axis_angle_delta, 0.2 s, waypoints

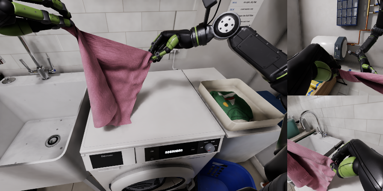R 485 -185 1128, -10 77 -63, 96 23 14, 0, tips 15 44 122, 21 55 125, 4 54 124, -12 51 122, -28 53 109. L 415 35 1263, 40 -87 -27, 64 48 -60, 0, tips 12 -40 125, 21 -50 126, 4 -50 126, -13 -47 122, -28 -49 110. Base. Head -18 42. Camera 102 -27 1317, 71 -23 -67, -31 -95 0

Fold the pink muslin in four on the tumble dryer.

right position: -0.1 -0.2 0.2; rotation: -0.82 -0.45 -0.36 2.8; thumb: 0.1 0.7 -0.3; index: -0.1 -0.7 -0.3; middle: 0.0 -0.2 -0.1; ring: 0.0 0.0 0.0; little: 0.0 0.0 0.0
left position: 0.0 0.0 0.1; rotation: 0.38 -0.91 -0.18 8.9; thumb: 0.4 -1.8 -0.6; index: 0.0 0.9 -0.4; middle: 0.1 0.6 -0.3; ring: 0.0 0.0 0.0; little: 0.0 0.0 0.0
base: 0.0 0.0 0.0
